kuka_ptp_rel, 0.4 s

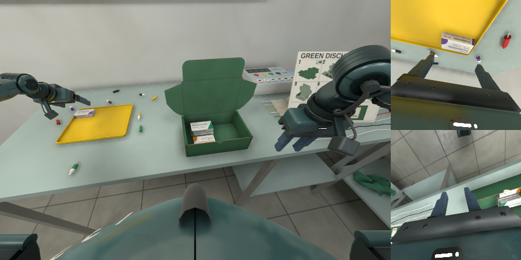R joints 103 70 -89 135 -82 94 -115, 333 -253 147, 10 0 -100, 1 100 0, 40. L joints 100 63 -117 62 99 -38 7, 627 549 81, 62 8 -78, -14 99 -1, 99. Torso joints 362. Base. Head 0 46. Camera 110 0 441, 70 0 -72, 0 -100 0

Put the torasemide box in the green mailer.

R: PTP_REL {A1 0.00, A2 0.11, A3 0.01, A4 0.09, A5 -0.01, A6 -0.02, A7 -0.01}
L: PTP_REL {A1 -7.05, A2 -3.10, A3 1.64, A4 -4.56, A5 2.30, A6 4.60, A7 -1.88}
L: GRIP(93.5)
